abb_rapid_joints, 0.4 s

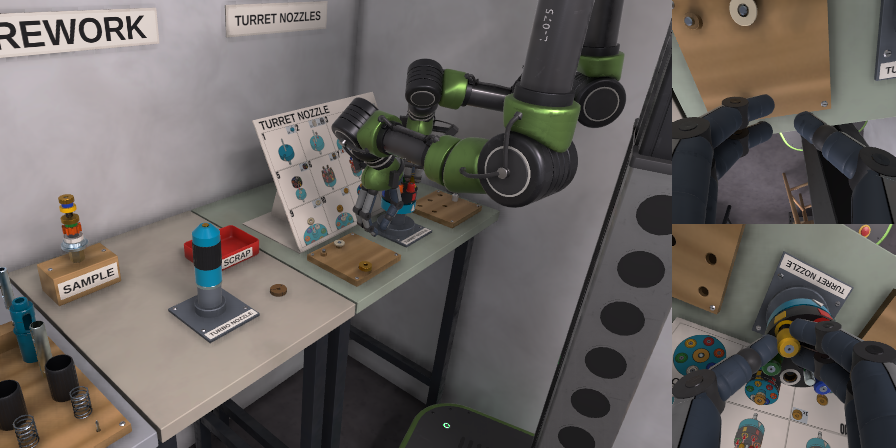R joints -27 -16 113 -40 -103 -87, 349 -161 142, -1 0 -100, -28 96 0, 8, tips 0 -12 145, 12 13 147, -12 12 147. L joints -22 -8 98 40 -94 85, 349 35 92, 0 0 -100, -48 -88 0, 15, tips 0 16 145, 12 -16 146, -12 -16 147. Torso joints 787. Base. Camera -11 961 602, 39 -80 -46, -88 -47 6
T_ROB_R: MoveAbsJ [-27.2,-15.5,113.3,-40.4,-103.1,-86.8], vmax, fine, tool0;
T_ROB_R: g_MoveTo 7.7;
T_ROB_R: Set_thumb [0.0,-12.3,145.4];
T_ROB_R: Set_index [11.5,12.9,146.6];
T_ROB_R: Set_middle [-11.5,12.1,147.0];
T_ROB_L: MoveAbsJ [-22.3,-8.2,98.5,39.9,-94.3,85.5], vmax, fine, tool0;
T_ROB_L: g_MoveTo 15.1;
T_ROB_L: Set_thumb [0.0,16.5,145.0];
T_ROB_L: Set_index [11.5,-15.8,146.5];
T_ROB_L: Set_middle [-11.5,-15.7,146.6];
Set_torso [786.7];
Set_base [0.0,0.0,0.0];

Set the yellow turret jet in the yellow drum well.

T_ROB_R: MoveAbsJ [-27.1,-15.6,112.1,-40.2,-102.0,-86.0], vmax, fine, tool0;
T_ROB_R: g_MoveTo 11.3;
T_ROB_R: Set_thumb [0.0,-14.7,145.6];
T_ROB_R: Set_index [11.5,15.0,146.7];
T_ROB_R: Set_middle [-11.5,14.1,147.0];
T_ROB_L: g_MoveTo 15.3;
T_ROB_L: Set_thumb [0.0,16.6,145.0];
T_ROB_L: Set_index [11.5,-15.5,146.6];
T_ROB_L: Set_middle [-11.5,-15.2,146.6];
Set_base [-0.1,0.1,0.0];
